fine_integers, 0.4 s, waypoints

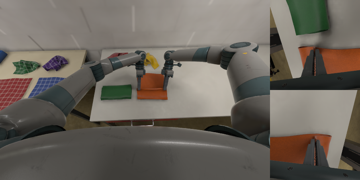R 502 -249 853, -57 2 -82, -82 2 57, 4. L 504 -35 850, -57 1 -82, 82 -1 -57, 4. Base. Head 0 62. Camera 122 -2 1546, 47 0 -89, 0 -100 0
50181,-24912,85254,18546,-19016,-5971,420,50361,-3466,85043,-18919,-18609,5805,411,0,0,0,-5,10818

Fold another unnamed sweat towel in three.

50416,-25002,84858,18514,-18966,-6019,0,50565,-3466,84598,-18906,-18597,5810,151,37,-41,0,-44,10749
